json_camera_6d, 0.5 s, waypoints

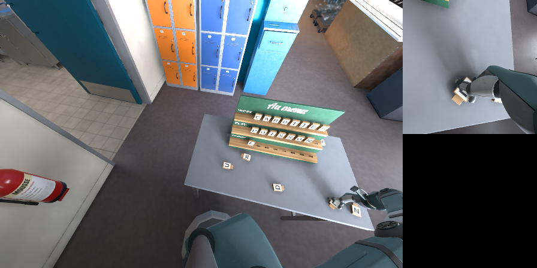R 727 389 723, -48 74 48, 63 -9 77, 0, tips 55 57 113, 21 42 64, 5 41 111. Base. Head 70 58. Camera 828, 0 -54 -84
{"arm": {"position": [0.727, 0.389, 0.723], "rotation": [-0.609, -0.670, 0.425, 0.634, -0.088, 0.768], "gripper": 0.000, "thumb": [0.055, 0.057, 0.113], "index": [0.021, 0.042, 0.064], "middle": [0.005, 0.041, 0.111]}, "base": [0.000, 0.000, 0.000], "head": [1.220, 1.005]}

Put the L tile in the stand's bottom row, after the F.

{"arm": {"position": [0.727, 0.382, 0.711], "rotation": [-0.615, -0.664, 0.425, 0.630, -0.089, 0.771], "gripper": 0.000, "thumb": [0.051, 0.061, 0.112], "index": [0.021, 0.041, 0.064], "middle": [0.005, 0.041, 0.111]}, "base": [0.000, 0.000, 0.001], "head": [1.218, 1.005]}
